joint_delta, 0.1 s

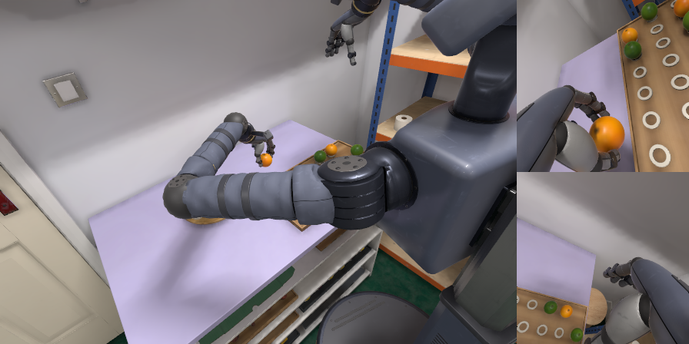R joints 118 27 -76 99 -96 101 -109, 500 -60 453, 0 0 -100, 100 0 0, 96, tips 15 -12 123, 21 106 124, 4 106 125, -13 107 122, -28 104 102. L joints 74 56 -77 100 91 -54 -16, 555 199 138, 1 -1 -100, -57 82 -1, 42, tips 15 -18 124, 24 -76 125, 7 -76 125, -10 -43 56, -22 -42 51. Torso joints 661. Base. Camera -197 464 706, 75 -23 -62, -38 -92 -11

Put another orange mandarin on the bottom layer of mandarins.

R499500500501500500501500 L494532515432587477357485t501484497i499509498m500508498r500500500l500500500 T501 B500500500
